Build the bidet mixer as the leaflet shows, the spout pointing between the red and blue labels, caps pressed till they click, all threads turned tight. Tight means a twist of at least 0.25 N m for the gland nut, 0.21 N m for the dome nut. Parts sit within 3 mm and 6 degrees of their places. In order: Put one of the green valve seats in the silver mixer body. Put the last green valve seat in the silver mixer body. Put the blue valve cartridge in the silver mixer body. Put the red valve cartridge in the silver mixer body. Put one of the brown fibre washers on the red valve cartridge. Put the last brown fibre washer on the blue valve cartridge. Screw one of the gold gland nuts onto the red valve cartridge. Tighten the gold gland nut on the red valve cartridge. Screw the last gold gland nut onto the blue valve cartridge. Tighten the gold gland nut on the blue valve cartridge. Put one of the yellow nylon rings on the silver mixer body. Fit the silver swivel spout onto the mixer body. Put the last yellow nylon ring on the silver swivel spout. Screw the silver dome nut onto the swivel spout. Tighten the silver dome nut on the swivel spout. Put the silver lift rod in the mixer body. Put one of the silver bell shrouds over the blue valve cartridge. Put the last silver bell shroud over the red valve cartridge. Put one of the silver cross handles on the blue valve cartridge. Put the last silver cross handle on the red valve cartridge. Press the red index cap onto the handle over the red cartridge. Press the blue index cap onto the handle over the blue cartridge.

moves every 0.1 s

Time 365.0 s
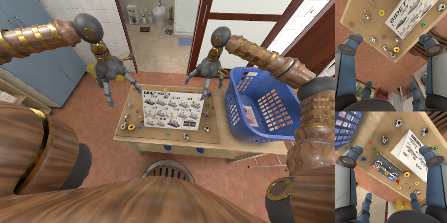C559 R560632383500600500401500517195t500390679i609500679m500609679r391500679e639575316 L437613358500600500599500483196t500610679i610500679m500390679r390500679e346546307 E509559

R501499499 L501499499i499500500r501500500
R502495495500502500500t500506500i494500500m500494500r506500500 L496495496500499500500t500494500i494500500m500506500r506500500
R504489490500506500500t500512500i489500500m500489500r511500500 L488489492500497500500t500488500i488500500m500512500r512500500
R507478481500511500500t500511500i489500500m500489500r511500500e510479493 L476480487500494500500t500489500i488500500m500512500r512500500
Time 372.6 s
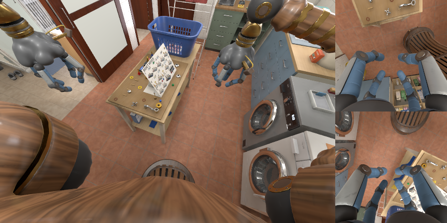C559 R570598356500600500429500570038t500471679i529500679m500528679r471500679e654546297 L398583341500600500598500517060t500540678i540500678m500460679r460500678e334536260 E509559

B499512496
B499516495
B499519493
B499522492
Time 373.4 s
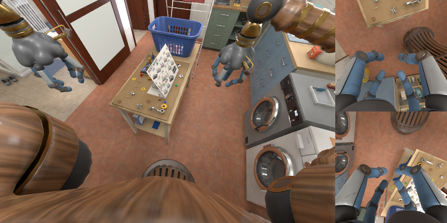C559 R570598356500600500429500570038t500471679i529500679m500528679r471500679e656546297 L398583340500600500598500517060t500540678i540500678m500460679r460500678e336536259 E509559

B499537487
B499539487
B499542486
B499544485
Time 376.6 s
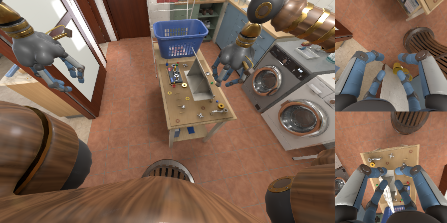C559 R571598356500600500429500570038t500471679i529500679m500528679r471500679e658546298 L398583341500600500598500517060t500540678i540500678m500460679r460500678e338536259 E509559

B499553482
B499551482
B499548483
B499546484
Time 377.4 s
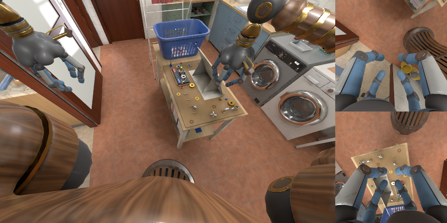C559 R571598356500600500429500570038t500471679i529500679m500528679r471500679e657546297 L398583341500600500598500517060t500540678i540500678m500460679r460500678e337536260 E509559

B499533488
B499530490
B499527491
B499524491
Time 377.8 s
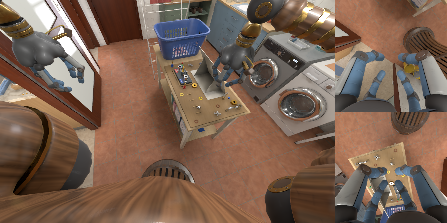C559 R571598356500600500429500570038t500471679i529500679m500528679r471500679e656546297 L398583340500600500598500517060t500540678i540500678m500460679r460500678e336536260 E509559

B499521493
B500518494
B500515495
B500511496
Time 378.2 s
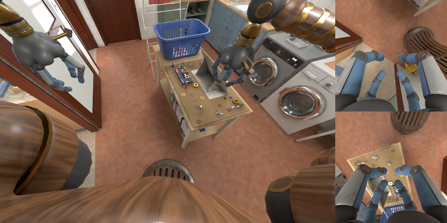C559 R571598356500600500429500570038t500471679i529500679m500528679r471500679e656546297 L398583340500600500598500517060t500540678i540500678m500460679r460500678e336536260 E509559

B499508497
B499505498
B500502499
B502502499
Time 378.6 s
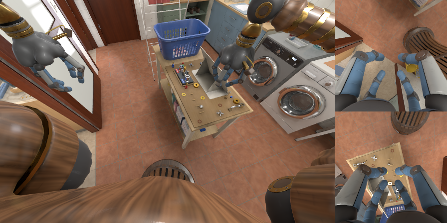C559 R571598356500600500429500570038t500471679i529500679m500528679r471500679e655546297 L398583340500600500598500517060t500540678i540500678m500460679r460500678e335536261 E509559

B505506496
B508511493
B511515491
B513518489
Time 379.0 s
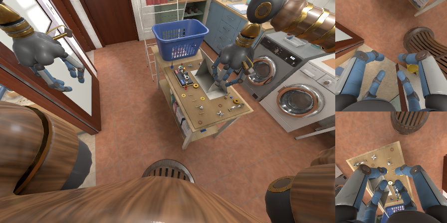C559 R570598356500600500429500570038t500471679i529500679m500528679r471500679e655546297 L398583341500600500598500517060t500540678i540500678m500460679r460500678e335536260 E509559

B516522486
B519526484
B522530481
B525533479
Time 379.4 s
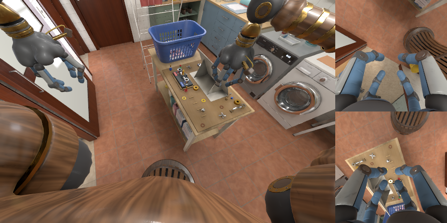C558 R570598356500600500429500570038t500471679i529500679m500528679r471500679e655546297 L398583341500600500598500517060t500540678i540500678m500460679r460500678e336536258 E509559

B527536477
B530538476
B532541473
B534544471
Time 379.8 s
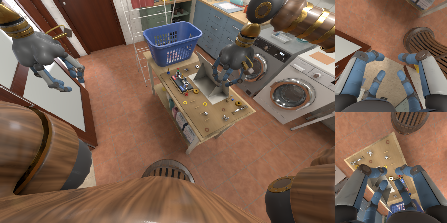C559 R570598356500600500429500570038t500471679i529500679m500528679r471500679e656546297 L398583341500600500598500517060t500540678i540500678m500460679r460500678e336536257 E509559

B536547470
B538549469
B539551468
B540553466
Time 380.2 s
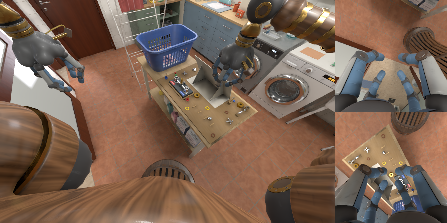C559 R570598356500600500429500570038t500471679i529500679m500528679r471500679e656546297 L398583341500600500598500517060t500540678i540500678m500460679r460500678e337536256 E509559

B542554465
B543555464
B544556464
B544557464
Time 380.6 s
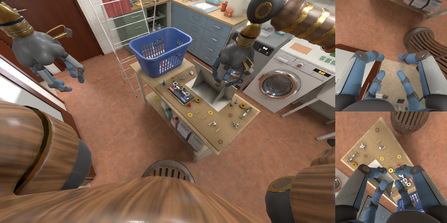C559 R571598356500600500429500570038t500471679i529500679m500528679r471500679e657546297 L398583341500600500598500517060t500540678i540500678m500460679r460500678e337536256 E509559

B544557463
B544557463
B545557463
B544556464
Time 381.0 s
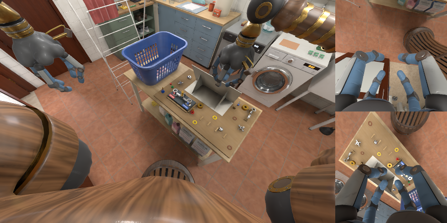C559 R571598356500600500429500570038t500471679i529500679m500528679r471500679e657546297 L398583341500600500598500517060t500540678i540500678m500460679r460500678e337536256 E509559

B543556464
B543555465
B542554465
B540552466
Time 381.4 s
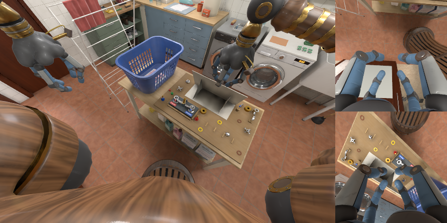C559 R571598356500600500429500570038t500471679i529500679m500528679r471500679e657546296 L398583341500600500598500517060t500540678i540500678m500460679r460500678e337536256 E509559

B539550468
B537548469
B535546470
B533543472
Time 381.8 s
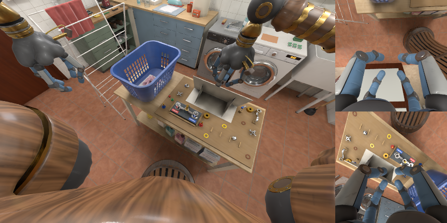C559 R571598356500600500429500570038t500471679i529500679m500528679r471500679e657546296 L398583340500600500598500517060t500540678i540500678m500460679r460500678e337536257 E509559

B531541474
B529538476
B527535478
B524532480
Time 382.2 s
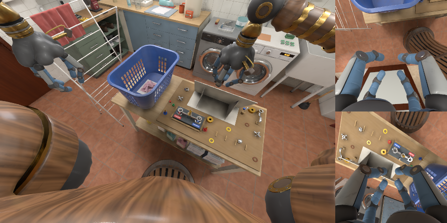C559 R571598356500600500429500570038t500471679i529500679m500528679r471500679e656546296 L398583340500600500598500517060t500540678i540500678m500460679r460500678e337536257 E509559

B521528482
B518524484
B516521487
B513518489
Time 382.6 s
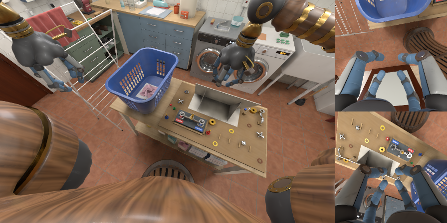C559 R571598355500600500429500570038t500471679i529500679m500528679r471500679e656546296 L398583340500600500598500517060t500540678i540500678m500460679r460500678e336536259 E509559

B510513491
B506509494
B503505497
hold
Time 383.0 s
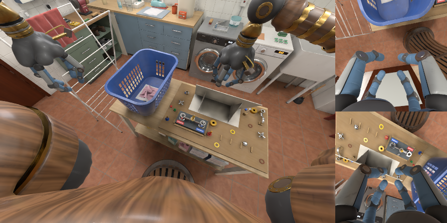C559 R571598355500600500429500570038t500471679i529500679m500528679r471500679e655546296 L398583340500600500598500517060t500540678i540500678m500460679r460500678e335536260 E509559

hold
hold
hold
hold
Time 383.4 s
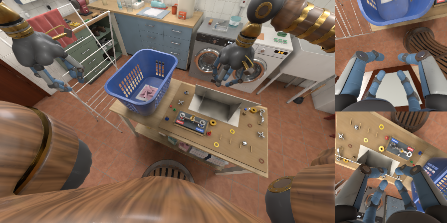C559 R570598356500600500429500570038t500471679i529500679m500528679r471500679e655546297 L398583341500600500598500517060t500540678i540500678m500460679r460500678e335536261 E509559

hold
hold
hold
E499500
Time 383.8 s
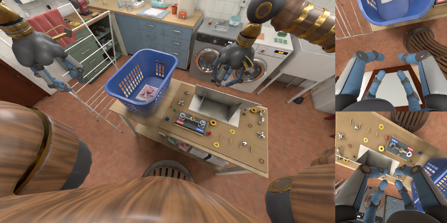C559 R570598356500600500429500570038t500471679i529500679m500528679r471500679e655546297 L398583340500600500598500517060t500540678i540500678m500460679r460500678e335536261 E509559

E486500
E459499
E426499
E400499
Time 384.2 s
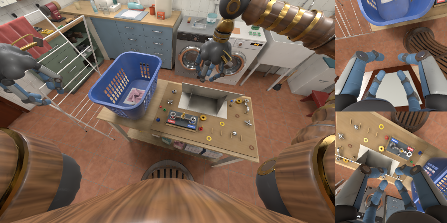C558 R544598367500600500416500554038t500471679i529500679m500528679r471500679e639546327 L379583317500600500593500537060t500540678i540500678m500460679r460500678e333536226 E498559

E389499
E398499
E425499
hold
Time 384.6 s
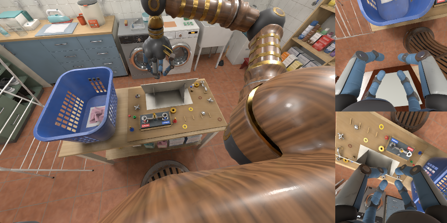C558 R491598374500600500402500519038t500471679i529500679m500528679r471500679e593546372 L356583265500600500572500569060t500540678i540500678m500460679r460500678e348536163 E476558

hold
hold
hold
hold
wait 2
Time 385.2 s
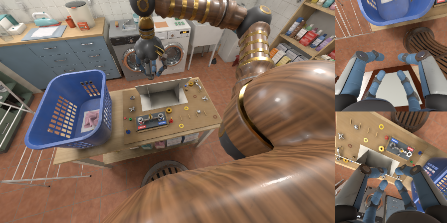C558 R482598373500600500401500512038t500471679i529500679m500528679r471500679e585546377 L354583256500600500568500574060t500540678i540500678m500460679r460500678e353536154 E472558

R502494505e500488498
R503491513500498500500e503477495
R506502527500494500500e504492497
R507517540500490500500e504513501
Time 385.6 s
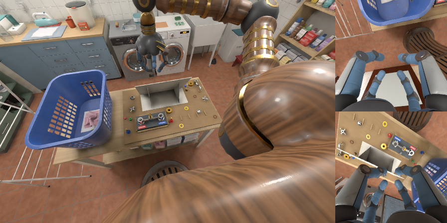C558 R483597380500600500400500508038t500471679i529500679m500528679r471500679e586541376 L355583256500600500568500574060t500540678i540500678m500460679r460500678e353536154 E472558

R508527548500488501500e502523503
R508533549500487501500e502525503
R508536548501486500500e497525504
R507536547502486500500e495524504
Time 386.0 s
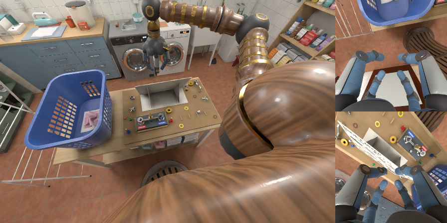C558 R486613404500600499401500485038t500471679i529500679m500528679r471500679e587551377 L354583256500600500568500574060t500540678i540500678m500460679r460500678e353536154 E472558

R506536546501486500500e493523504
R507536546501486500500e491522504
R507537546502486500500e489520504
R507538546502486501500e487521504
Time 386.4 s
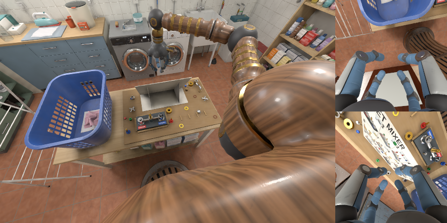C558 R489630425500600499407500464038t500471679i529500679m500528679r471500679e583561379 L355583256500600500568500574060t500540678i540500678m500460679r460500678e353536154 E472558

R506541543502486501500e485523504
R506545539502487500500e483529503
R505549533502487500500
R504552528501486500500
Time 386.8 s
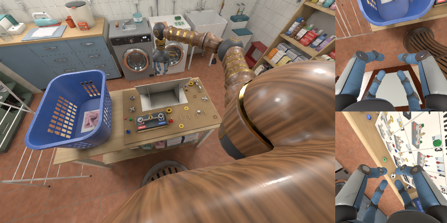C558 R491651441500600499416499445038t500471679i529500679m500528679r471500679e576573380 L355583256500600500568500574060t500540678i540500678m500460679r460500678e353536153 E472558

R503555522501486500500
R503557517502487500500e483526499
R502558513502492501500e483527498
R502557509502496500500e482530496
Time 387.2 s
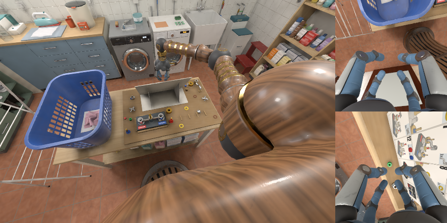C558 R492676449500600498426499433038t500471679i529500679m500529679r471500679e569585380 L355583256500600500568500574060t500540678i540500678m500460679r460500678e353536153 E472558

R501554504e481529496
R501548502e484525495
R500535500e487518496
R500521499
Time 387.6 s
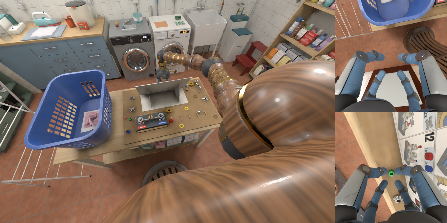C558 R492695450501600499426500432038t500471679i529500679m500529679r471500679e562595378 L355583255500600500568500574060t500540678i540500678m500460679r460500678e353536153 E472558

R500509498
hold
hold
hold
hold
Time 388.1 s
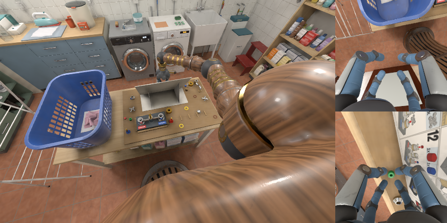C558 R492696450500600500426500432038t500471679i529500679m500529679r471500679e562597378 L355583256500600500568500574060t500540678i540500678m500460679r460500678e353536153 E472558

hold
hold
R500500500
hold
hold
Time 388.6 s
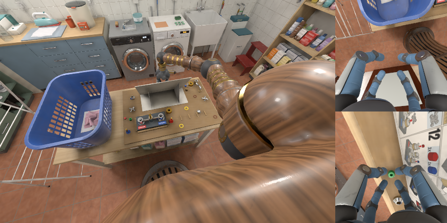C558 R492696450500600500427500432038t500471679i529500679m500529679r471500679e561597378 L355583256500600500568500574060t500540678i540500678m500460679r460500678e353536153 E472558

hold
R500500499
R499501499
R498503499500500501500
R499504499
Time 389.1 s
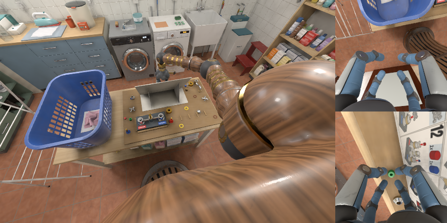C558 R491697450500600500426500432038t500471679i529500679m500529679r471500679e561597377 L355583256500600500568500574060t500540678i540500678m500460679r460500678e353536153 E472558

R501504499
R501504500
R501504500
R501504499
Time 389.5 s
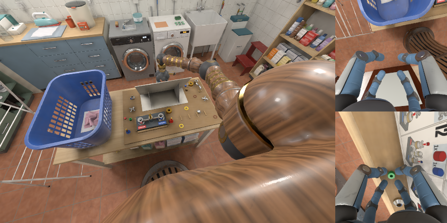C558 R491700450500600500426500432038t500471679i529500679m500529679r471500679e560599377 L355583256500600500568500574060t500540678i540500678m500460679r460500678e353536153 E472558

R501504499
R501504499
R501504500
R501504500
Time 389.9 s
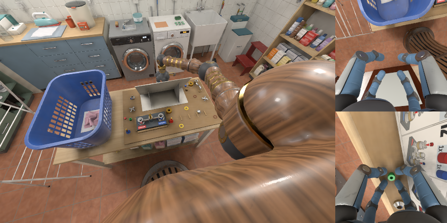C558 R491702450500600500426500432038t500471679i529500679m500529679r471500679e559600377 L355583256500600500568500574060t500540678i540500678m500460679r460500678e353536153 E472558

R501504499
R501504499
R501505499
R501499499
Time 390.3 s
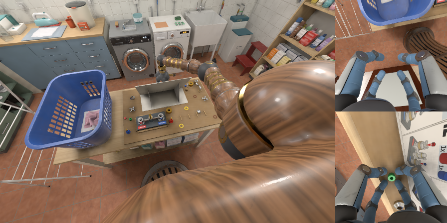C558 R491702451500600500426500432038t500471679i529500679m500528679r472500679e558600377 L355583256500600500568500574060t500540678i540500678m500460679r460500678e353536154 E472558

hold
hold
hold
hold
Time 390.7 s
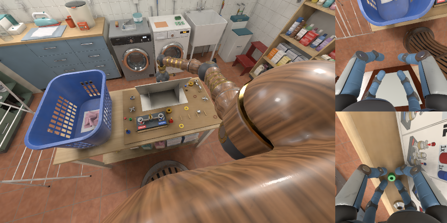C558 R491702450500600500426500432038t500471679i529500679m500529679r472500679e559600376 L355583256500600500568500574060t500540678i540500678m500460679r460500678e353536153 E472558

hold
R501498499t500504500i496500500m500496500r504500500
R501497499t500505500i495500500m500495500r505500500
R501497499i495500500m500495500r505500500
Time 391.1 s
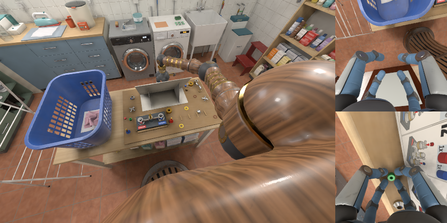C558 R491702450500600500426500432031t500475679i526500679m500525679r475500679e559600377 L355583256500600500568500574060t500540678i540500678m500460679r460500678e353536153 E472558

Rt500505500i495500500m500494500r506500500
Rt500505500i495500500m500494500r506500500
Ri495500500m500494500r506500500
Rt500505500i495500500m500494500r506500500
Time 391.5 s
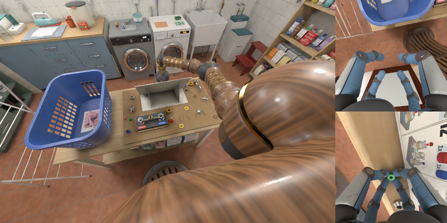C558 R491701450500600500426500432021t500479679i521500679m500520680r480500680e559600377 L355583256500600500568500574060t500540678i540500678m500460679r460500678e353536153 E472558

Rt500501500i498500499m500498499r502500499
Rt500503498i494500497m500493496r506500496
Rt500506496i490500494m500489493r511500493
Rt500508495i488500493m500487493r513500493
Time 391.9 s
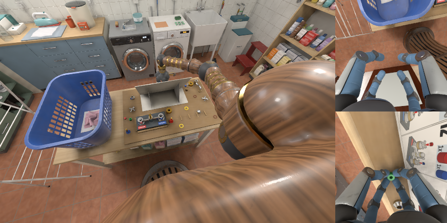C558 R491701450500600500426500432018t500480679i520500679m500518679r482500679e559600377 L355583256500600500568500574060t500540678i540500678m500460679r460500678e353536153 E472558

hold
R501498499m500489494
R501495499
R501487500m501489494
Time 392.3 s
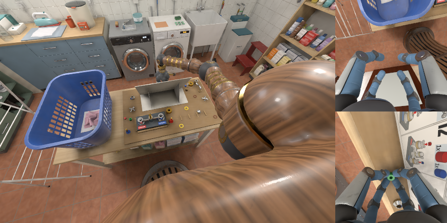C558 R491700450500600500427500432018t500480678i519500678m500518679r482499679e559600377 L355583256500600500568500574060t500540678i540500678m500460679r460500678e353536153 E472558

R502477499
R502461498
R501448496e512474507
R501441492e514469507
